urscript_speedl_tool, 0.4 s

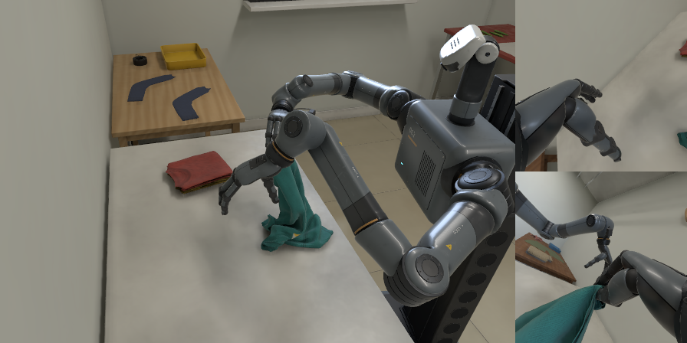R 72 601 950, -15 69 -71, -14 -72 -68, 0, tips 15 37 124, 24 51 125, 6 51 124, -13 48 121. L -7 597 724, 0 100 0, 100 0 9, 96, tips 17 13 122, 29 -106 123, 6 -107 125, -18 -107 121. Base. Camera 1671, 1 58 81, 100 -2 0

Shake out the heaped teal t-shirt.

speedl(in_tool([-0.012, 0.099, -0.092, -0.08, -0.07, 0.07]), a=5) # right
rq_move(255) # right
set_thumb([0.000, 0.000, 0.000]) # right
set_index([0.000, 0.000, 0.000]) # right
set_middle([0.000, 0.000, 0.000]) # right
set_ring([0.000, 0.000, 0.000]) # right
speedl(in_tool([0.000, 0.000, 0.000, 0.00, 0.00, 0.00]), a=5) # left
rq_move(0) # left
set_thumb([0.000, 0.000, 0.000]) # left
set_index([0.000, 0.000, 0.000]) # left
set_middle([0.000, 0.000, 0.000]) # left
set_ring([0.000, 0.000, 0.000]) # left
set_base([0.000, 0.000, 0.000])
